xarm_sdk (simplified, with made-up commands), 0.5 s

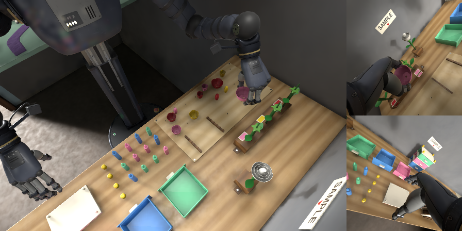R 430 -310 214, 0 0 -100, 100 0 0, 96, tips 15 -12 123, 21 106 124, 4 106 125, -13 107 122, -28 104 102. L 551 340 209, 0 0 -100, -97 23 0, 30, tips 16 -25 124, 24 -71 125, 6 -69 125, -10 -42 58, -22 -41 53. Base. Camera 772 -32 742, -48 21 -85, 54 84 -10
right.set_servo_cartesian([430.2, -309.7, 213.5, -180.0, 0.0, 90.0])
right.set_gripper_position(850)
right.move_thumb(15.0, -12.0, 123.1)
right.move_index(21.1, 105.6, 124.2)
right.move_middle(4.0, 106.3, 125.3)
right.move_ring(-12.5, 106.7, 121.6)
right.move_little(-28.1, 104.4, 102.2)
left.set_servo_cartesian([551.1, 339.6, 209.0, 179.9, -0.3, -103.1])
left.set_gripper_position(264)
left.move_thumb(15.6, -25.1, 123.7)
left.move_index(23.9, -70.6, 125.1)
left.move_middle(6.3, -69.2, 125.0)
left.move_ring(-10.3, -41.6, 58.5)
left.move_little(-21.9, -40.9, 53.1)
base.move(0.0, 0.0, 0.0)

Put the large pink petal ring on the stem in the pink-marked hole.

right.set_servo_cartesian([430.3, -309.9, 213.7, -180.0, 0.0, 90.0])
left.set_servo_cartesian([607.5, 349.9, 230.4, 180.2, 0.1, -102.6])
left.set_gripper_position(131)
left.move_thumb(16.6, -29.2, 123.9)
left.move_index(23.6, -68.2, 124.8)
left.move_middle(6.3, -68.2, 125.0)
left.move_ring(-10.2, -41.4, 58.9)
left.move_little(-20.9, -40.9, 54.1)
